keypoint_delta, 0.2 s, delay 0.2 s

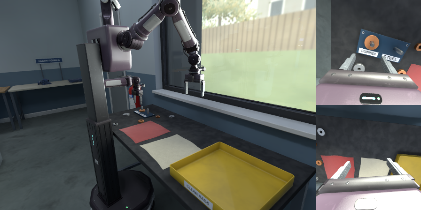R 217 250 1073, 0 100 0, 69 0 -72, 110. L -206 424 1548, 0 100 0, 69 0 -72, 77. Base. Camera 526, -1 28 96, 100 5 0

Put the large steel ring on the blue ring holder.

R499499500 L420501461505500495495500506
